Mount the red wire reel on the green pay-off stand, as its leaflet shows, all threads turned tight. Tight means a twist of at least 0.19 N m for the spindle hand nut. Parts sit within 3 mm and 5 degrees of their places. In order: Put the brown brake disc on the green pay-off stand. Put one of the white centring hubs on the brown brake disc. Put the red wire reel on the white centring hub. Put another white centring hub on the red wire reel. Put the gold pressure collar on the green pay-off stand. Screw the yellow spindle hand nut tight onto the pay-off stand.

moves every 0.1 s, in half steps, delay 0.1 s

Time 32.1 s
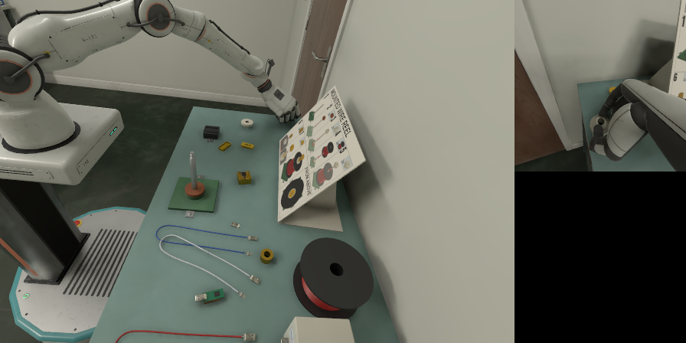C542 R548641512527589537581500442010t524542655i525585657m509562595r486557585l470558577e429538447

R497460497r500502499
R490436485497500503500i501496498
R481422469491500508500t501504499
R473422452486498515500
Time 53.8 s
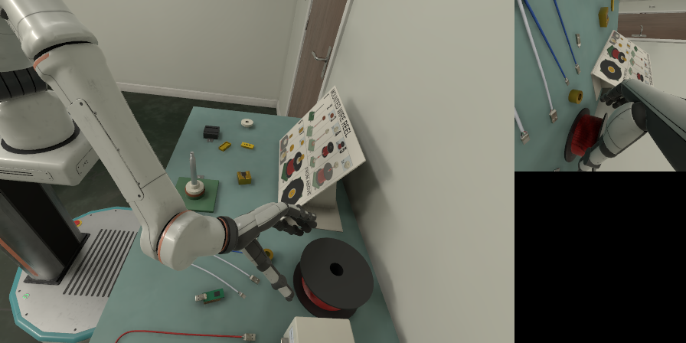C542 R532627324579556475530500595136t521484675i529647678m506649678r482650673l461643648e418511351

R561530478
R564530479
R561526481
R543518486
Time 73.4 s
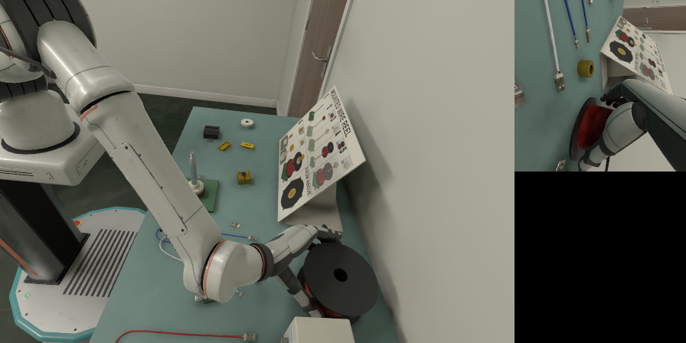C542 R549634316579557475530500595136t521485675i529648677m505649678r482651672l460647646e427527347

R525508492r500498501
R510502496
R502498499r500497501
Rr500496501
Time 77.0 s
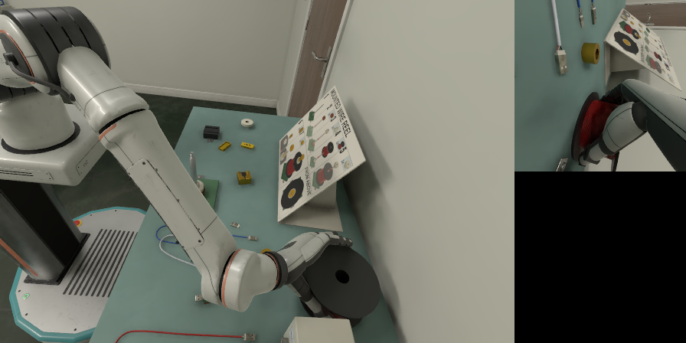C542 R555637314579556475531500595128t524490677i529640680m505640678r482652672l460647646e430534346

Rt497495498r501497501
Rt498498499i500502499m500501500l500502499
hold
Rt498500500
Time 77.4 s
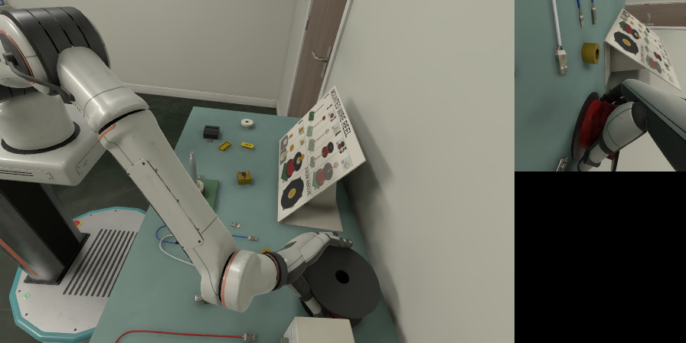C542 R555637314579556475530500595136t521481674i529646678m506649678r482650672l460645647e430534346

R498496501t499501501
R491492502
R483488505t499502500r500498501
R471482510t499502500
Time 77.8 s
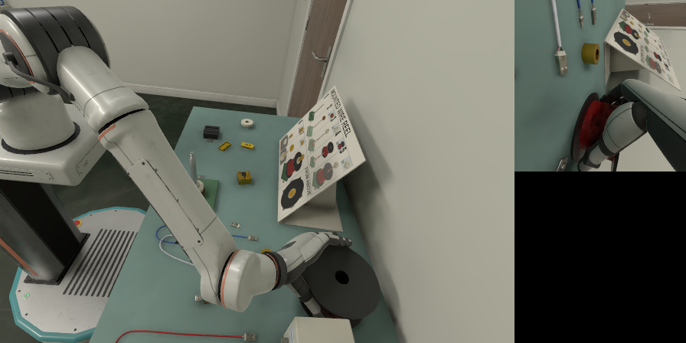C542 R554637314579556475531500595136t521482675i529643679m506649678r483649673l460647646e430533346

R459480514
R443474521t501501501
R435466523r499500500
R433458521r499501499
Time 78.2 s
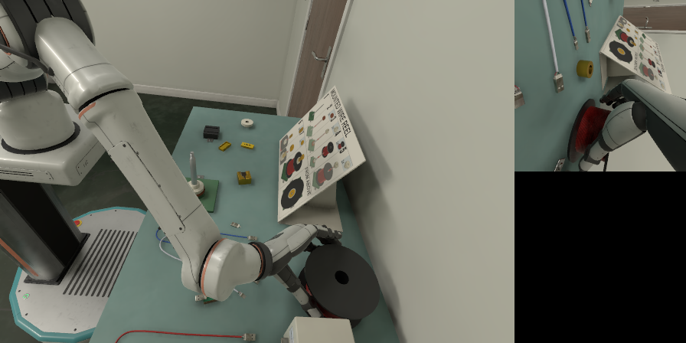C542 R546632317579556475531500595136t521484675i529643679m506649678r483648674l460647646e425524347

R438456520
R454464517r500501499
R468472512
R484486506
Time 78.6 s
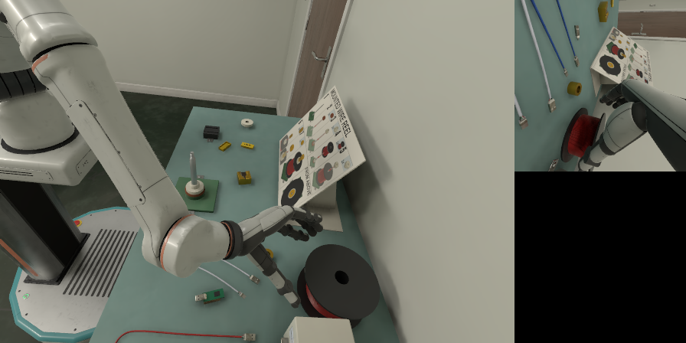C542 R533624321579556474531500595136t521484675i529643679m506649678r482649673l460647646e418511351

hold
hold
hold
hold
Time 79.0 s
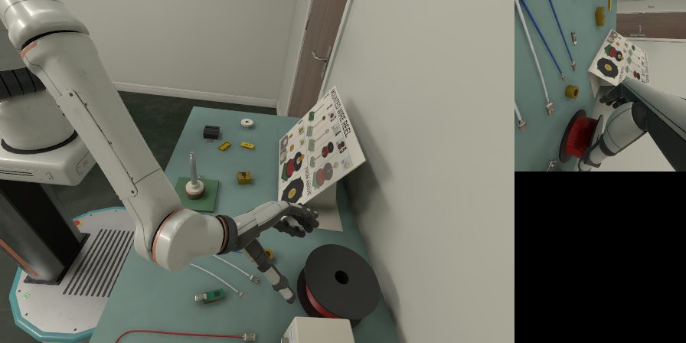C542 R531622322579556475531500595136t521484675i529643679m506649678r482649672l460647646e416509351

R505508496
R515520490
R534530484
R548534482500500497500
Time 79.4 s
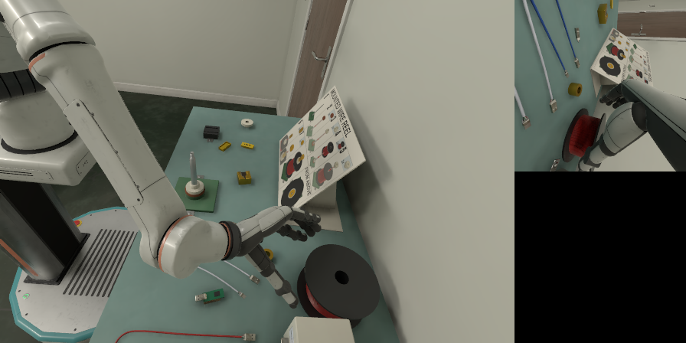C542 R534625320579557475530500595136t521484675i529643679m506649678r482649672l460647646e418512350

R558534481
R559532480499500498500
R555524484
R548522485
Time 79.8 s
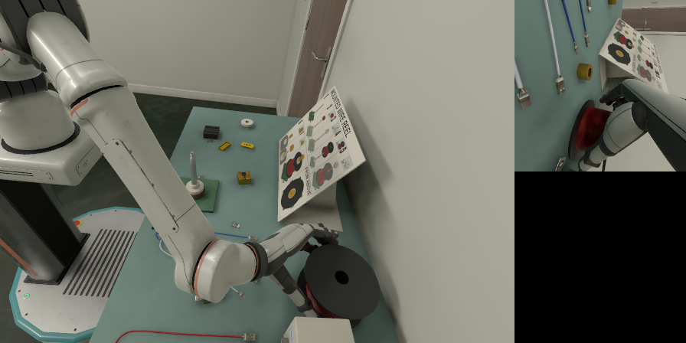C542 R547633316579556475530500595136t521484675i529643679m506649678r482651672l460647646e425524347

R536514487r500498501
R523508493
R511502498
Rr500497502
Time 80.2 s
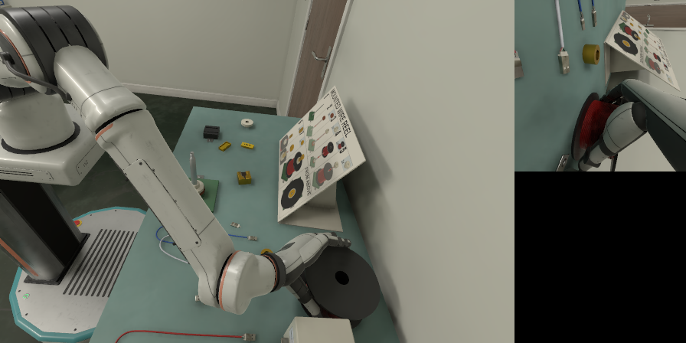C542 R554637313579556475530500595136t521484675i529643679m506649678r482651672l460647646e429534345

hold
hold
R502498499t500505501i501499499m500495500r500498500l500497502
hold
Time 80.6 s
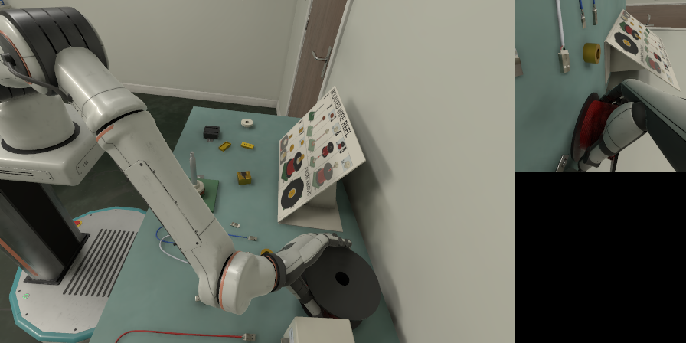C542 R554636313579556475530500595136t522484675i529642679m506649678r482651673l460647646e429534345

Rt499505501m500495500r500499500l500497502
R500496500t499507500i500505498m500495500l500498501
Rm500495500l500497502
Rt499505500i500508498m500495500l500495502
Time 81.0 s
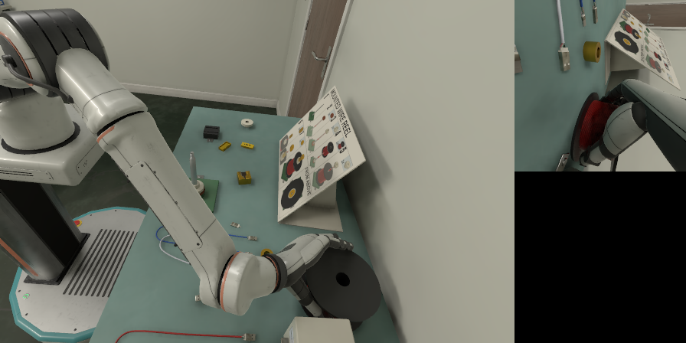C542 R555637313579555475530500595124t522493677i530636681m506641678r482651673l461641649e430534345

Rt499499500i500511497m500495500l500496502
Rm500495500l500501500
Rm500495500l500501500
Rm500495500l500496502
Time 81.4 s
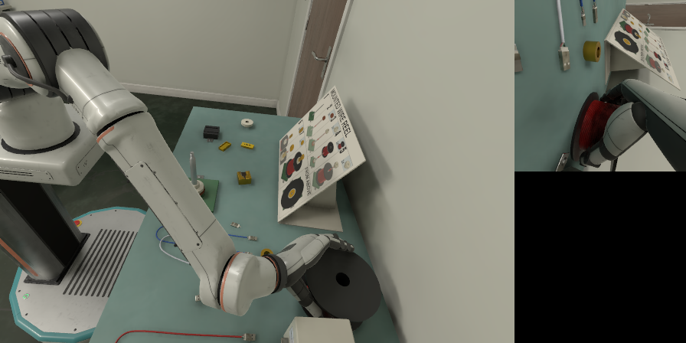C542 R555636313579555475530500595127t522492676i530646678m506635678r482651673l460639650e430535345

R501498502m500495500
Rm500495500
Rm500495500l501497501
Rt499508502i500498501m500499500l501500500
Rt500519503i500492503m500497500r500497501
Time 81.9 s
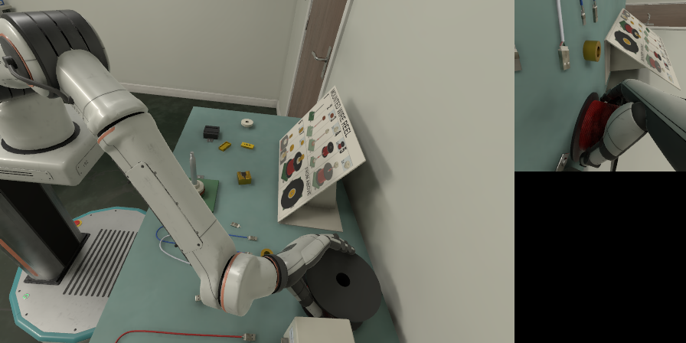C542 R555637313579555475530500595125t522492676i530646678m506629678r482650673l461633653e430535345

Rt500529502i500487503m500494499r500496501
Rt500529502i500488503m500491499r501495501
Rm500489500r501493502
Ri500498501m500490500
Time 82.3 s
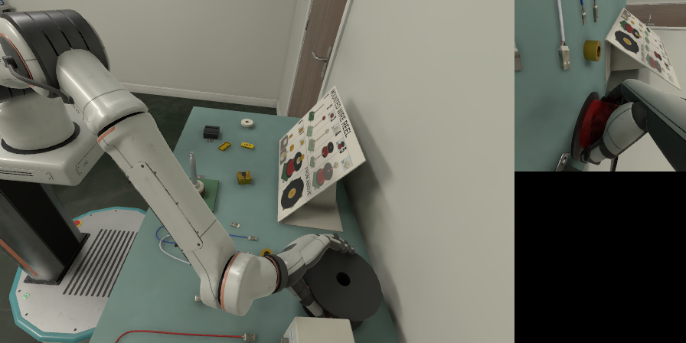C542 R555637313579555475530500595114t522497677i530634681m506630678r482650672l461635652e430535345

hold
Rt499520501i500499500m500492499r500495501
R498498501501502502500t500507501i500499500m500497500r500498500
Rt500499500i500499500m500501500r500501500
Ri500501499m500502500r500501500l500501499
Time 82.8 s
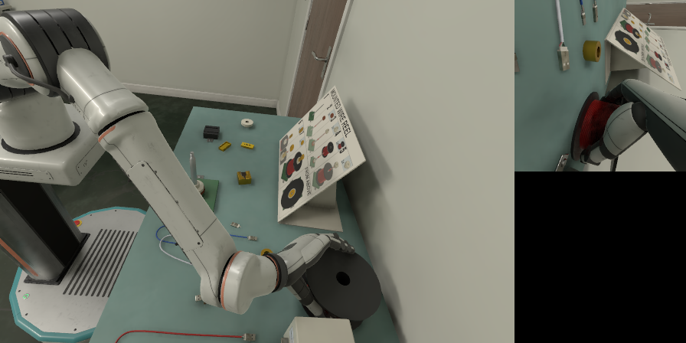C542 R555637313579555474531500595115t522495677i530634681m506630678r482650672l461635652e430534346

Rt500500501m500503500l500502499
Rt500500501m500503500l500504498
Rt500497500i500505499m500507500l500507497
Rt499493498i500512497m500515500r500499500l499515492
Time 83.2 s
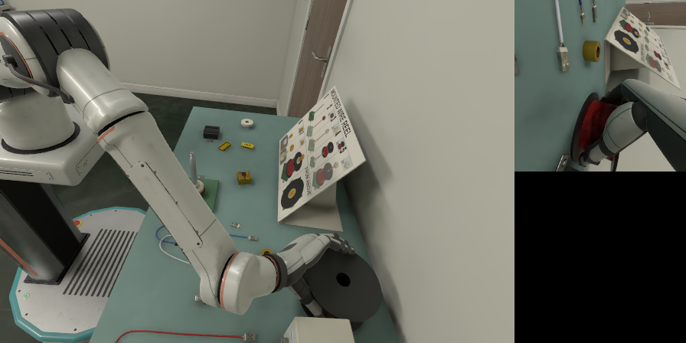C542 R555637313579555474531499595121t523491677i530633681m506634678r482651672l462634652e430535345

Rt498492498i500516496m500514500l499514493
Rt498493498i500510497l499508496
Rt498495498l499503498
hold
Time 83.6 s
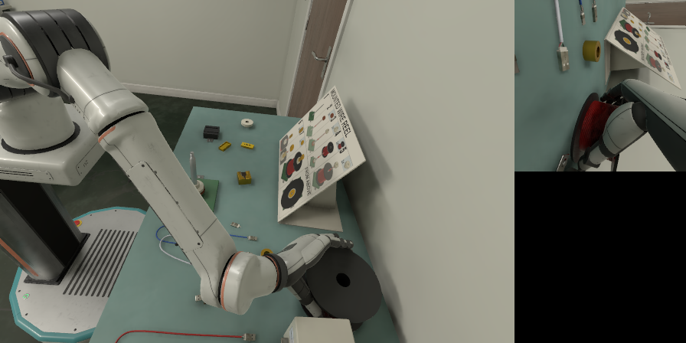C542 R555637313579556474531499595136t522485675i530648677m506649678r482650672l461647646e430535345

hold
R499496498498500501500t498495498l500499501
R497496500l500498501
R491492502l500500501
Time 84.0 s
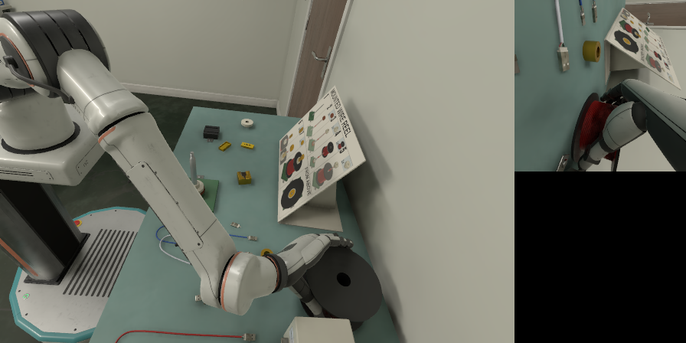C542 R555637313579556475531499595136t522485675i530648677m506649678r482650672l460647646e430535345

R483488505
R470482508t498495498
R460478512
R445474519
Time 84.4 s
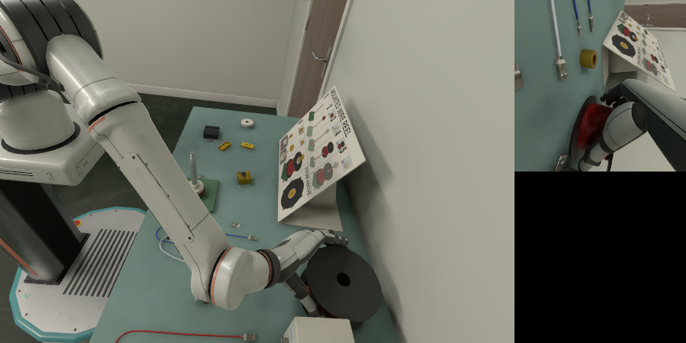C542 R550634314579555474531500595136t520482674i530648677m506649678r482650672l460646647e428530346

R435468523t500502501
R432458523t501504502
R438456520
R454462517
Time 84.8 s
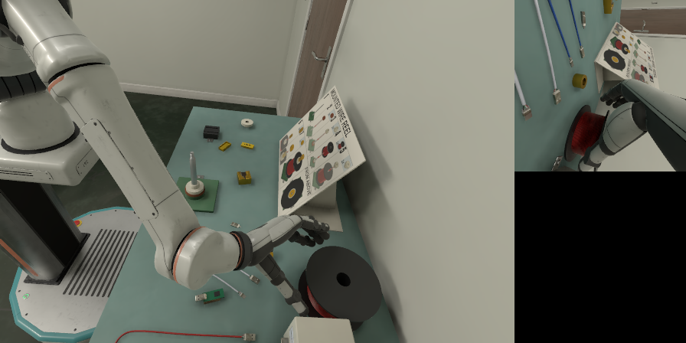C542 R537627318579555474531500595136t521483675i530648677m506649678r482650672l460646647e421517348

R468472512
R484486506
hold
hold
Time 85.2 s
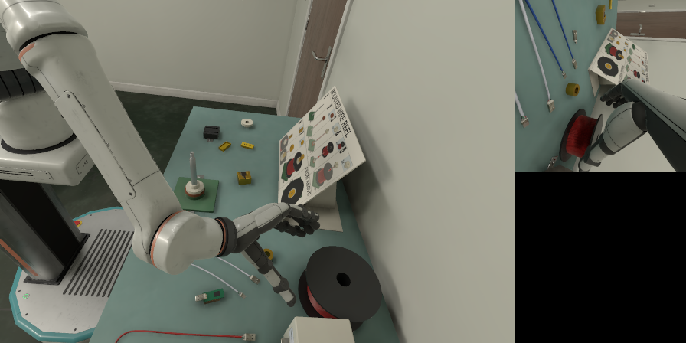C542 R531622320579556474531500595136t521484675i530648677m506649678r482650672l460646647e416509351

hold
hold
R497498503499504498500
R497498505499508496500
R502500511498514494500
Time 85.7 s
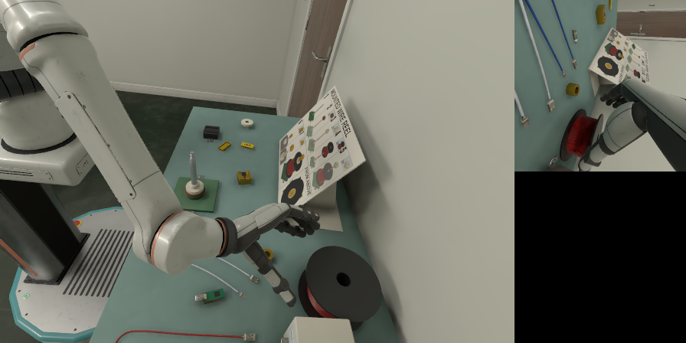C542 R531622320579556473532500595136t521484675i530648677m506649678r482650672l460646647e416509351

R509500516496520493500
R511502522493524492500
R511504522493522492500
R511502522495522491500
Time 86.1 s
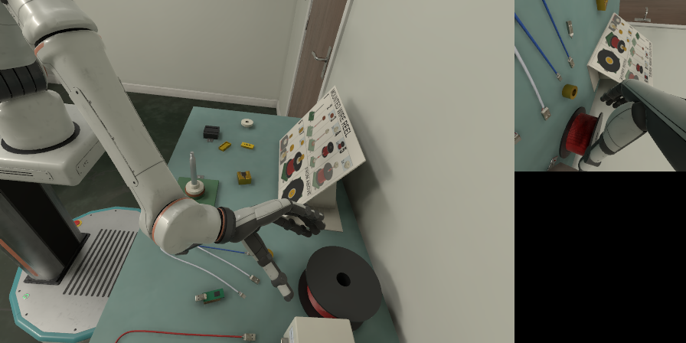C542 R533623322577551461545500589136t521484675i530648677m506649678r482650672l460646647e417507355

R512502519495522491500
R512502519495520491500
R513502518495520491500
R514504519495518494500
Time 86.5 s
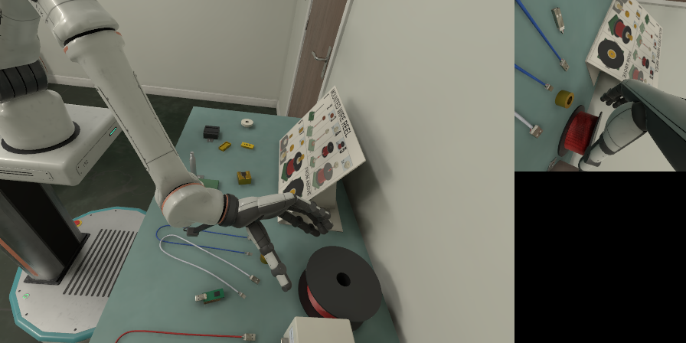C542 R536623326572545447559500581136t521484675i530648677m506649678r482650672l460646647e420506361

R512504516496516495500
R505502512
R500498506499502498500
R498496501
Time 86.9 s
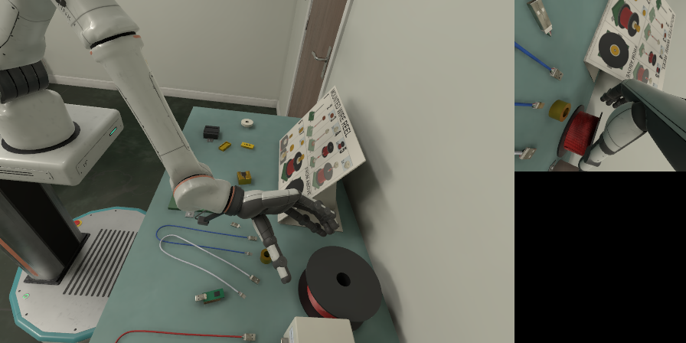C542 R538624328567541439568500574136t521484675i530648677m506649678r482650672l460646647e423507366

hold
hold
R512506489
R526516478
R541528464
